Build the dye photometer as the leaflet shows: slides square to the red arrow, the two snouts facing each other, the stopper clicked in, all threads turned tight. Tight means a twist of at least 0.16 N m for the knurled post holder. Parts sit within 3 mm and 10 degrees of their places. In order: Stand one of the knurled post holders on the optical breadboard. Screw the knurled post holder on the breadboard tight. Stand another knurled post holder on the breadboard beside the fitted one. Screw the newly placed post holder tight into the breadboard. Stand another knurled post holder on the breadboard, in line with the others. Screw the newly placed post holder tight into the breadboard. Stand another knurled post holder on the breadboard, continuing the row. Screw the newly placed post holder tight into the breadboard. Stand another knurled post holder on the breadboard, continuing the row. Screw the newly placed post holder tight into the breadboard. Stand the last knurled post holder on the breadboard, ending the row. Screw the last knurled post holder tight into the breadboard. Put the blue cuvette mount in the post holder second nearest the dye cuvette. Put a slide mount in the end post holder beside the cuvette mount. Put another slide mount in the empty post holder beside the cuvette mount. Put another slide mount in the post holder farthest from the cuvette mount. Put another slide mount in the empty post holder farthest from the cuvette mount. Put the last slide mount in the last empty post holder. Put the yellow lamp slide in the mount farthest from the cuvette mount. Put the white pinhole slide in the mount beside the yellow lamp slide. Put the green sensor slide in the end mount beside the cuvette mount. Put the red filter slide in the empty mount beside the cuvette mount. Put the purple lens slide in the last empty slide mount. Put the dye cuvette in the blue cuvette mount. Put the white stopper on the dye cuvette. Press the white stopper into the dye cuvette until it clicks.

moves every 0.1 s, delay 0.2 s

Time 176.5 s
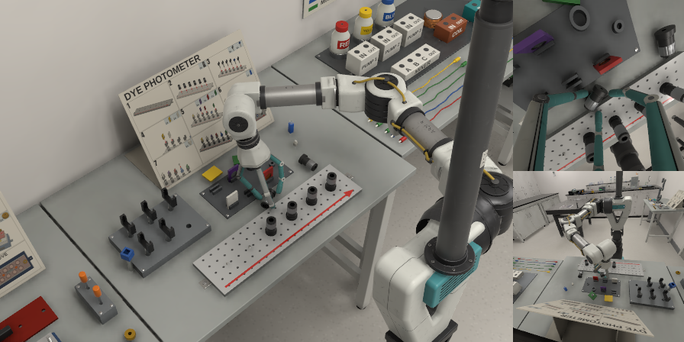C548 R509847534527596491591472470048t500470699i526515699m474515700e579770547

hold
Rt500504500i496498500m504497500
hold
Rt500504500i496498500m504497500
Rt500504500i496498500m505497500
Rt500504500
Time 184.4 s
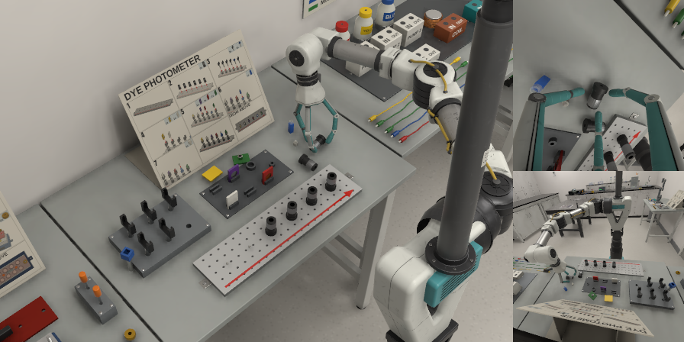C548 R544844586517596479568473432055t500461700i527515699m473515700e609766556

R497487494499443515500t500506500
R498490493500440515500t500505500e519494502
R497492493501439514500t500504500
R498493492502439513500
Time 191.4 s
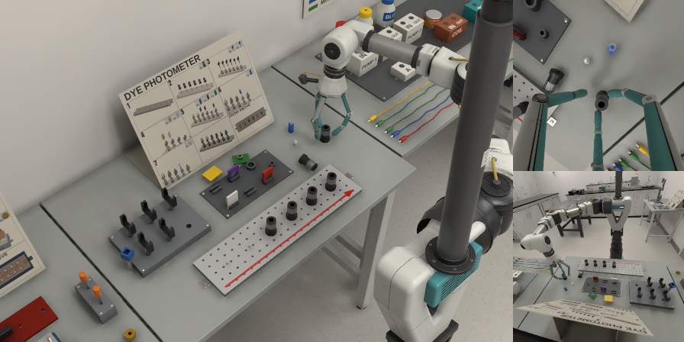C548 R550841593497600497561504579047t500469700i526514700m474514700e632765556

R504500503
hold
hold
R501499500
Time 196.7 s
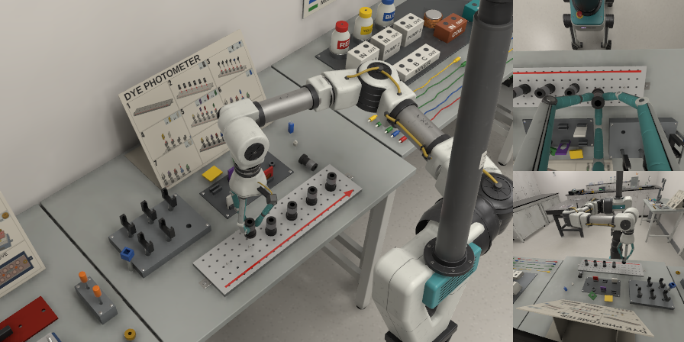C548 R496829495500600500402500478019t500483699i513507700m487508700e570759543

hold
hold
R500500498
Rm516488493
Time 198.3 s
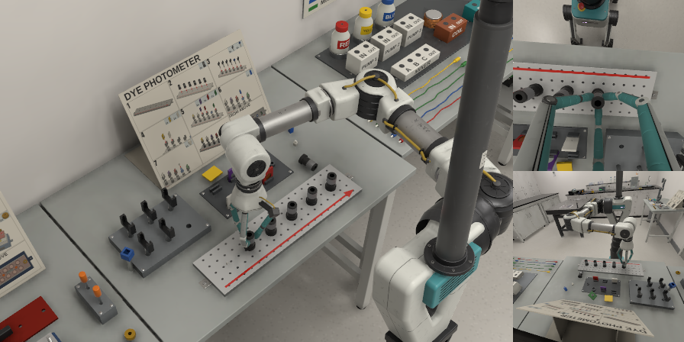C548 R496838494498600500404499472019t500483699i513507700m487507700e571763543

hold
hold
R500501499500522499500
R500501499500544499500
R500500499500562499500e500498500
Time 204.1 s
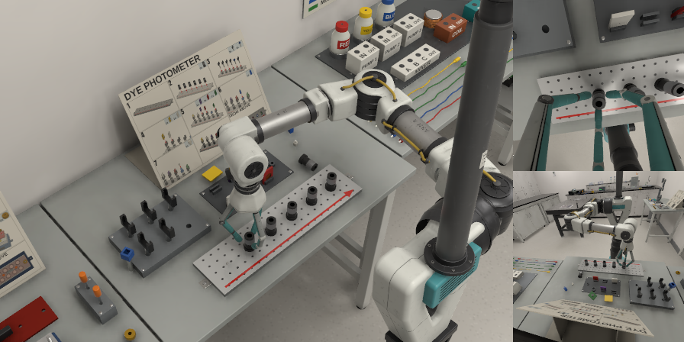C548 R496838494500600500597500526034t500477699i521511699m480511700e570763543

R500499498499423500500
R500499498499424500500
R500499499500424501500
R500499499500424501500
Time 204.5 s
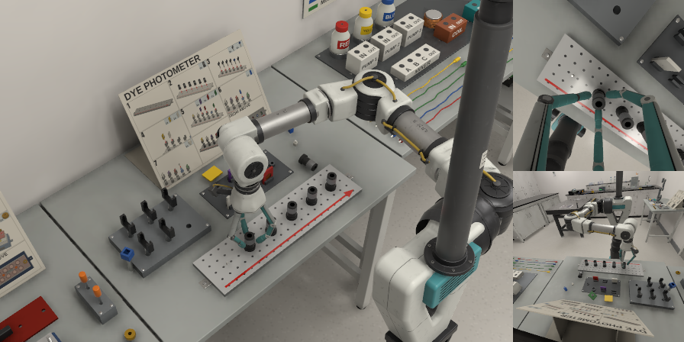C548 R496838494501600500546500589034t500477699i521511699m480511700e570763543

R500499499500423500500
R500499499500423500500e501499501
R500499499500423500500
R500499499500424500500
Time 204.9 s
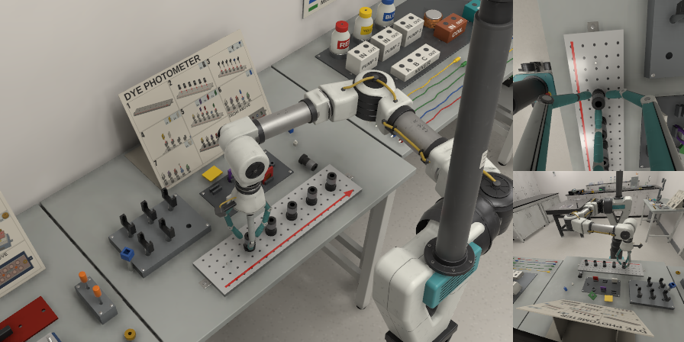C548 R496838494500600500465500594034t500477699i521511699m480511700e570763543

R500499499500424500500
R500499498500424500500
R500500498500423500500
R500499499500427500500
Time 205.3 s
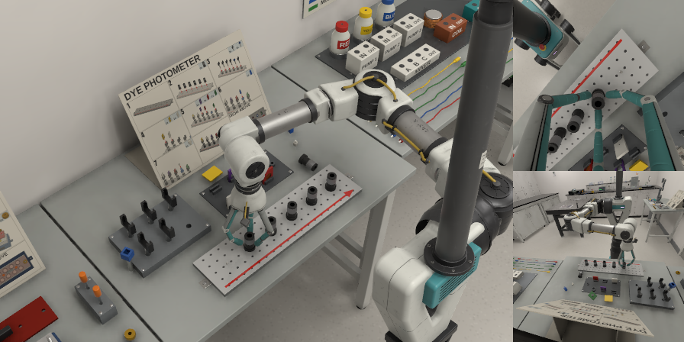C548 R496838494500600500407500538034t500477699i521511699m480511700e570763543

R500499499500446500500
hold
hold
hold
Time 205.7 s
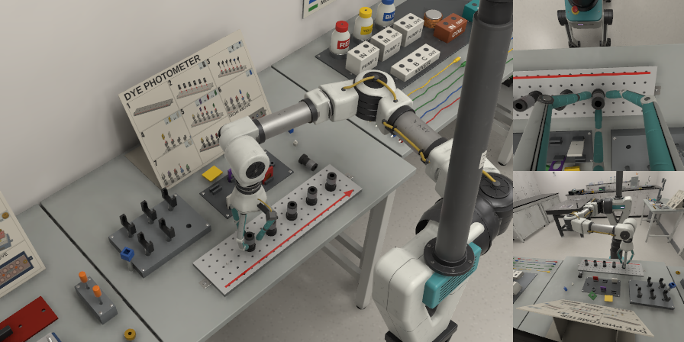C548 R496838494499600500403499474034t500477699i521511699m480511700e570764543

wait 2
Rt500502500i498499500m503498499
Rt500504500i496498500m505497499
R500499499500501500500t500504500m505497500
R500499499500502500500t500504500i496498500
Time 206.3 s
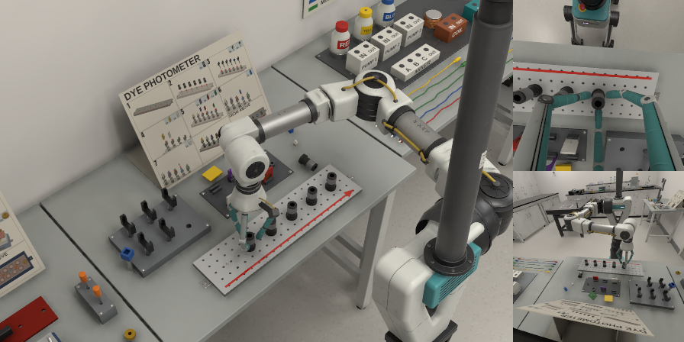C548 R496838494500600500404500471031t500478699i520511699m482510699e570764543

R500499499500503500500t500504500i496498500m504498500
R500499498500507500500t500499500m505498500
R500499498500526500500t500499500i496498500m501500500
R500499498500547500500t500506498i495497498m506496497
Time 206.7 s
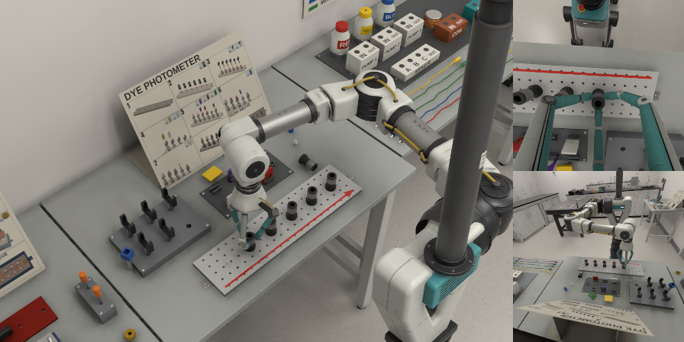C548 R496838494500600500404499473022t500482700i515508699m485508700e570764543

R500500498500564499500t500512497i488494496m512492495e500498500
R500500499500573499500m513491495
R500499499501576499500i488496496
R500499499501577500500
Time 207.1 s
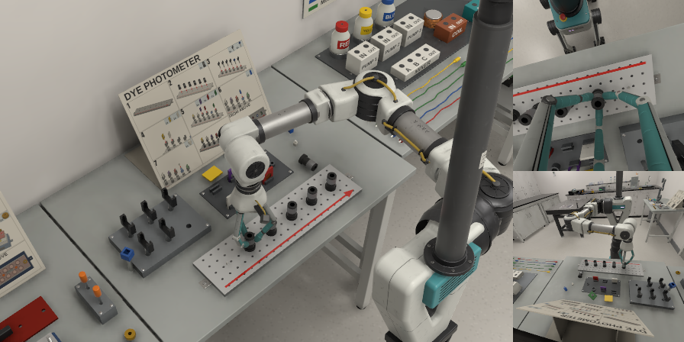C548 R496838494500600500402500521019t500484699i514506699m487510699e570763543

R500499499501577500500m512490495
R500499499501577500500
R500499499500577500500
R500499498500577500500
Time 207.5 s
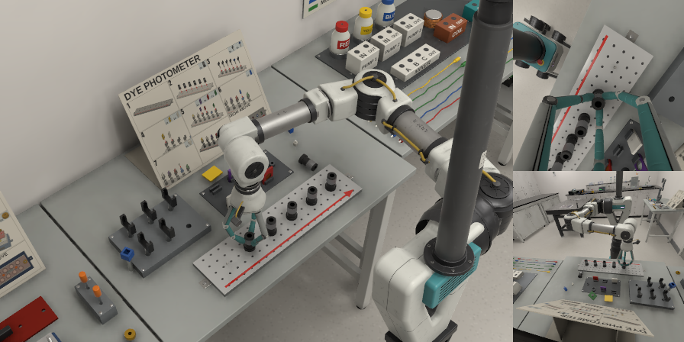C548 R496838494500600500450500587019t500484699i514506699m487510699e570763543

R500499498500577500500i487497496
R500499498501577500500
R500499498501577500500
R500499498501577500500t500509497i485496495m513488494e501498500
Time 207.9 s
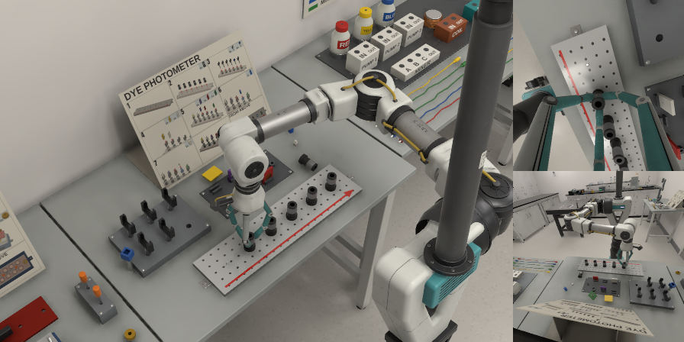C548 R496839494500600500531500595019t500484699i514506699m487510699e570763543

R500499498500577500500t500510496i483495494m515487493
R500499498500577500500t500511496i482494493m517486492
R500499498500577500500
R500499498500577500500i481494493m516486493
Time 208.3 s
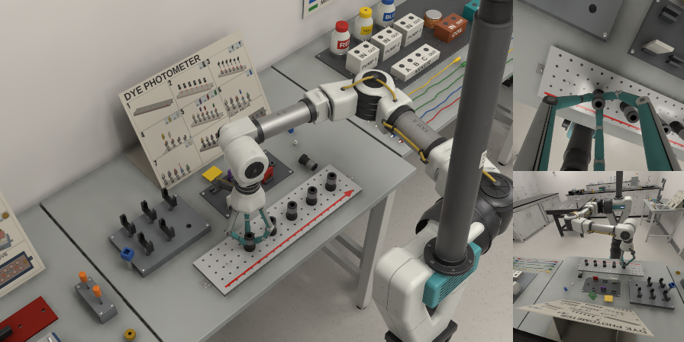C548 R496839494500600500591500541019t500485698i514507699m487510699e570763543

R500498498500577500500i481495493
R500498497500577500500e500498500
R499498497500577500500
R499498497500577500500
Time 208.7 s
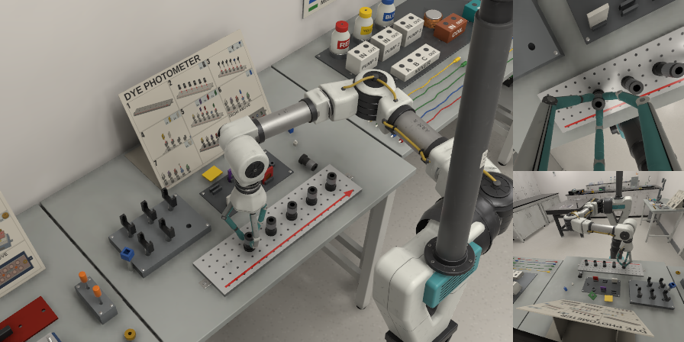C548 R496839494500600500592500460019t500485698i514507699m487510699e570763543

R499498498500576500500
R499498498500576499500
R499498498500577499500
R499498498501577499500
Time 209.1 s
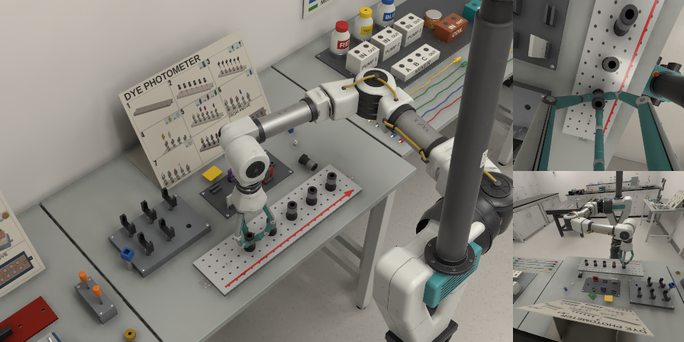C548 R496839494500600500532500405019t500484698i514506699m487509699e570762543

R499498498501577500500
R499498498501573500500
R499498499501554500500e501497501
R499498499500532500500i482496494m517488493
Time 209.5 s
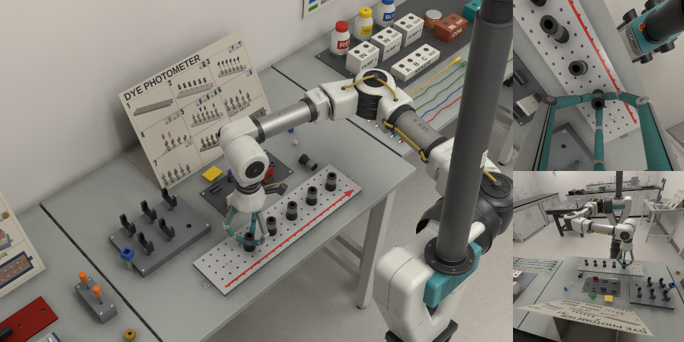C548 R496839494500600500451500413019t500484698i514506699m487509699e570762543

hold
hold
hold
hold
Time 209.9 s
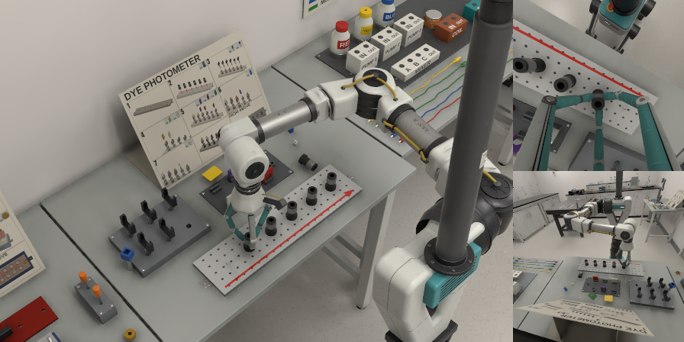C548 R496839494500600500423500436019t500484698i514506699m487509699e570762543

R499498499500499500500t500509497i486497495m513491495
R499498499500497500500t500503500i495499499m504497499
R499498499500495500500t500499500i501500500m499500500
R499498499500489500500t500499500i501501500m499501500
R499499499500471500500t500499500i501501500m498501500
